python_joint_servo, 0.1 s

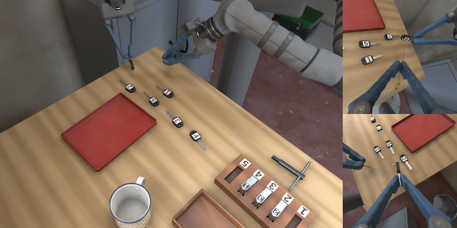R joints 87 101 -98 138 -110 56 -19, 390 -342 962, 44 37 -82, 64 -77 0, 1. L joints 66 11 -81 118 -151 76 32, 373 -211 967, 16 -69 -71, -81 -50 31, 0. Camera 1046 7 1586, -59 -18 -78, -32 95 3
right.servo_j([1.527, 1.769, -1.710, 2.403, -1.916, 0.973, -0.335])
right.gripper.move(0.001)
left.servo_j([1.144, 0.197, -1.406, 2.067, -2.631, 1.321, 0.564])
left.gripper.move(0.000)

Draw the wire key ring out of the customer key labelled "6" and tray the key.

right.servo_j([1.527, 1.768, -1.709, 2.403, -1.917, 0.975, -0.334])
right.gripper.move(0.000)
left.servo_j([1.158, 0.247, -1.406, 2.148, -2.612, 1.363, 0.573])
